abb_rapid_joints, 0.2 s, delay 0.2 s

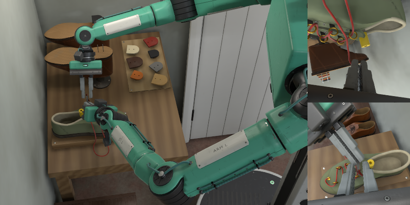R joints 55 18 -54 51 92 -75 97, 727 -92 197, -7 67 -74, 99 14 3, 15. L joints 59 19 -92 73 20 -11 21, 719 -61 177, 57 -67 -47, 82 41 40, 4. Torso joints 850. Base. Camera 414 937 1450, 5 -63 -78, -100 -8 0
T_ROB_R: MoveAbsJ [55.2,18.5,-54.2,50.5,92.5,-74.7,96.7], vmax, fine, tool0;
T_ROB_R: g_MoveTo 15.0;
T_ROB_L: MoveAbsJ [59.1,19.4,-92.4,72.5,20.4,-11.0,20.8], vmax, fine, tool0;
T_ROB_L: g_MoveTo 4.1;
Set_torso [850.1];
Set_base [0.0,0.0,0.0];

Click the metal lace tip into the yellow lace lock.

T_ROB_R: MoveAbsJ [54.9,18.1,-54.2,50.1,92.2,-74.3,96.4], vmax, fine, tool0;
T_ROB_L: g_MoveTo 0.2;
